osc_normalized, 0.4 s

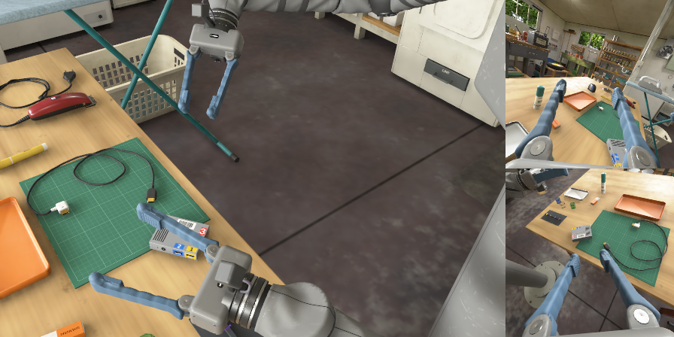R 528 -322 157, 25 74 -63, 95 -30 2, 42. L 598 50 187, 91 -38 13, -40 -90 18, 96. Camera 446 449 676, -2 -75 -66, -100 2 2

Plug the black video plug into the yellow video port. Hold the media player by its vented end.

[0.223, 0.116, -0.167, -0.146, 0.041, 0.233, 0.32, -0.073, -0.344, -0.200, 0.204, 0.331, 0.060, -0.55]
